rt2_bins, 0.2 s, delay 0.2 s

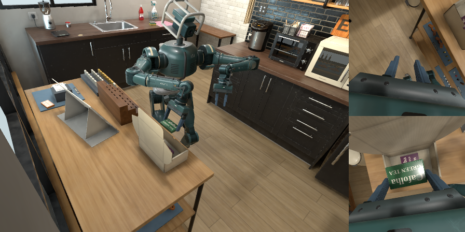R 558 -229 208, 13 -35 -93, -94 -34 0, 94. L 443 133 200, 37 -17 -91, -42 -91 0, 40. Base. Camera 1325 -542 875, -74 31 -60, 34 94 7

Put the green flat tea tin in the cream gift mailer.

0 126 119 94 128 128 126 50 128 128 128 128 128 128 161 128 128 128
